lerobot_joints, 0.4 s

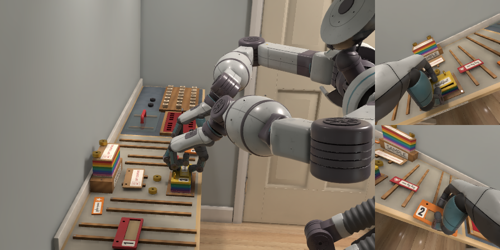R joints 126 51 -98 130 48 -75 92, 664 -96 9, 0 13 -99, 100 -6 -1, 7, tips 24 38 134, 26 77 136, 9 54 93. L joints -42 117 71 131 52 -63 85, 668 180 41, 3 -16 -99, -100 -4 -2, 10, tips 25 -36 133, 26 -78 136, 9 -56 79. Torso joints 279. Base. Camera 616 1489 681, 3 -94 -35, -100 -5 4
{"right_j1.pos": 125.6, "right_j2.pos": 51.2, "right_j3.pos": -97.7, "right_j4.pos": 129.7, "right_j5.pos": 47.7, "right_j6.pos": -74.6, "right_j7.pos": 92.2, "right_grip.pos": 6, "right_thumb_x.pos": 24.2, "right_thumb_y.pos": 38.2, "right_thumb_z.pos": 133.7, "right_index_x.pos": 26.5, "right_index_y.pos": 77.4, "right_index_z.pos": 135.6, "right_middle_x.pos": 8.9, "right_middle_y.pos": 54.4, "right_middle_z.pos": 92.6, "left_j1.pos": -41.6, "left_j2.pos": 117.4, "left_j3.pos": 71.4, "left_j4.pos": 131.1, "left_j5.pos": 52.0, "left_j6.pos": -62.7, "left_j7.pos": 85.1, "left_grip.pos": 9, "left_thumb_x.pos": 25.0, "left_thumb_y.pos": -35.8, "left_thumb_z.pos": 133.4, "left_index_x.pos": 26.3, "left_index_y.pos": -77.7, "left_index_z.pos": 135.7, "left_middle_x.pos": 8.9, "left_middle_y.pos": -55.6, "left_middle_z.pos": 79.4, "t1.pos": 278.6, "forward.pos": 0.0, "left.pos": 0.0, "turn_left.pos": 0.0}

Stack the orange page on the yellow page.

{"right_j1.pos": 125.6, "right_j2.pos": 51.2, "right_j3.pos": -97.7, "right_j4.pos": 129.7, "right_j5.pos": 47.6, "right_j6.pos": -74.7, "right_j7.pos": 92.1, "right_grip.pos": 5, "right_thumb_x.pos": 24.2, "right_thumb_y.pos": 38.7, "right_thumb_z.pos": 132.0, "right_index_x.pos": 26.8, "right_index_y.pos": 72.8, "right_index_z.pos": 133.9, "right_middle_x.pos": 8.9, "right_middle_y.pos": 54.4, "right_middle_z.pos": 91.6, "left_j1.pos": -41.7, "left_j2.pos": 117.4, "left_j3.pos": 71.2, "left_j4.pos": 131.0, "left_j5.pos": 51.7, "left_j6.pos": -62.6, "left_j7.pos": 85.2, "left_grip.pos": 0, "left_thumb_x.pos": 25.2, "left_thumb_y.pos": -41.8, "left_thumb_z.pos": 131.4, "left_index_x.pos": 27.2, "left_index_y.pos": -71.7, "left_index_z.pos": 132.7, "left_middle_x.pos": 8.8, "left_middle_y.pos": -55.6, "left_middle_z.pos": 79.4, "t1.pos": 278.5, "forward.pos": 0.0, "left.pos": 0.0, "turn_left.pos": 0.0}
